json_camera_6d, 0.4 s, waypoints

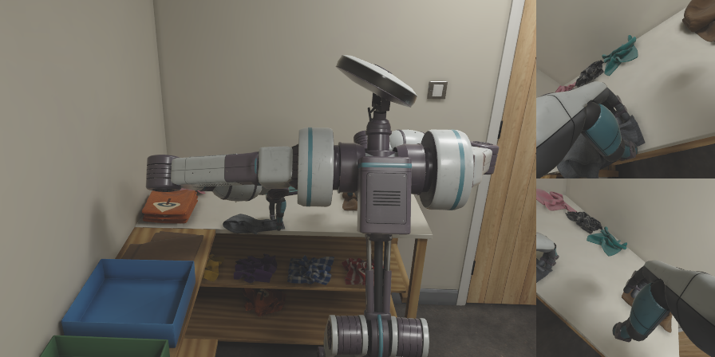R 315 36 1989, 0 91 41, -15 -40 90, 70, tips 21 13 153, 30 103 154, 6 104 154. L 39 176 2060, 0 91 42, 14 41 -90, 46, tips 21 -17 153, 30 -86 155, 6 -80 154. Base. Camera 1815, 0 -91 -41
{"right": {"position": [0.315, 0.036, 1.989], "rotation": [-0.989, 0.061, -0.132, -0.145, -0.403, 0.904], "gripper": 0.070, "thumb": [0.021, 0.013, 0.153], "index": [0.030, 0.103, 0.154], "middle": [0.006, 0.104, 0.154]}, "left": {"position": [0.039, 0.176, 2.060], "rotation": [0.990, -0.061, 0.129, 0.143, 0.411, -0.900], "gripper": 0.046, "thumb": [0.021, -0.017, 0.153], "index": [0.030, -0.086, 0.155], "middle": [0.006, -0.080, 0.154]}, "base": [0.000, 0.000, 0.000]}

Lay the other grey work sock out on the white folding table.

{"right": {"position": [0.315, 0.036, 1.990], "rotation": [-0.989, 0.061, -0.132, -0.145, -0.403, 0.904], "gripper": 0.071, "thumb": [0.021, 0.012, 0.153], "index": [0.030, 0.104, 0.154], "middle": [0.006, 0.104, 0.154]}, "left": {"position": [0.039, 0.179, 2.059], "rotation": [0.990, -0.059, 0.129, 0.142, 0.400, -0.905], "gripper": 0.039, "thumb": [0.021, -0.017, 0.153], "index": [0.030, -0.078, 0.155], "middle": [0.006, -0.074, 0.154]}, "base": [0.000, 0.000, 0.000]}
